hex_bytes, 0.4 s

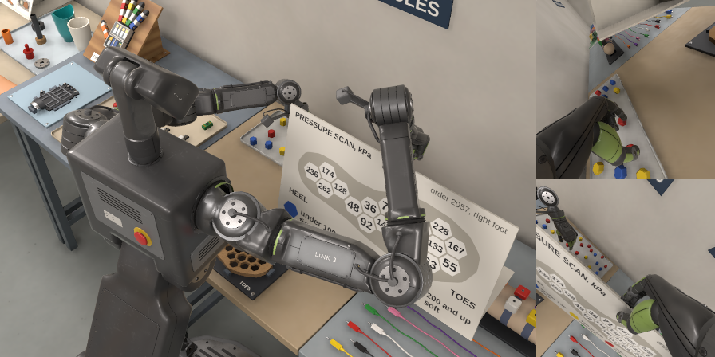R 208 954 957, -10 98 -15, 58 18 80, 0, tips 16 36 124, 23 51 124, 7 49 125, -10 43 56, -22 42 51. L 70 1311 1334, -1 100 0, -73 0 68, 33, tips 15 -14 124, 15 -81 126, 6 -44 74, -10 -40 66, -21 -39 59. Base. Camera 1373, -3 71 70, 100 4 0

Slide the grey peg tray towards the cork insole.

800800800800800800FFF8008008008008008008008008008008008008008008007EF80193E800800800A08800800800800800800800800800800800800800800800800800800
